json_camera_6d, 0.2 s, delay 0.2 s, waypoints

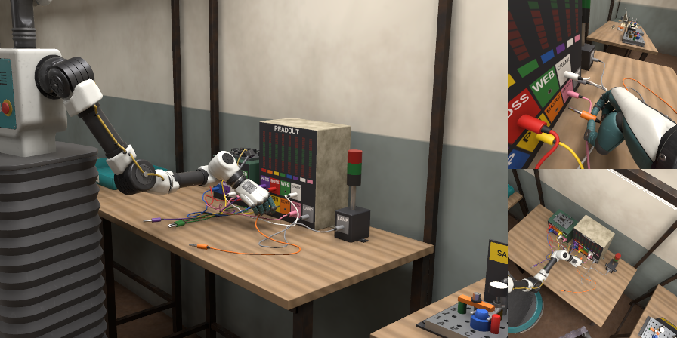R 48 147 1901, 37 79 50, 64 17 -75, 1, tips 18 35 106, 18 57 108, 7 45 63, -10 43 56, -22 42 51. Base. Camera 1435, 0 -98 -21
{"arm": {"position": [0.048, 0.147, 1.901], "rotation": [0.669, -0.596, 0.444, 0.644, 0.167, -0.747], "gripper": 0.001, "thumb": [0.018, 0.035, 0.106], "index": [0.018, 0.057, 0.108], "middle": [0.007, 0.045, 0.063], "ring": [-0.010, 0.043, 0.056], "little": [-0.022, 0.042, 0.051]}, "base": [0.000, 0.000, 0.000]}

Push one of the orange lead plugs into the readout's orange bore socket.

{"arm": {"position": [0.062, 0.164, 1.916], "rotation": [0.670, -0.595, 0.445, 0.642, 0.162, -0.750], "gripper": 0.000, "thumb": [0.021, 0.050, 0.097], "index": [0.022, 0.041, 0.098], "middle": [0.007, 0.044, 0.063], "ring": [-0.010, 0.044, 0.055], "little": [-0.021, 0.042, 0.051]}, "base": [0.000, 0.000, 0.001]}
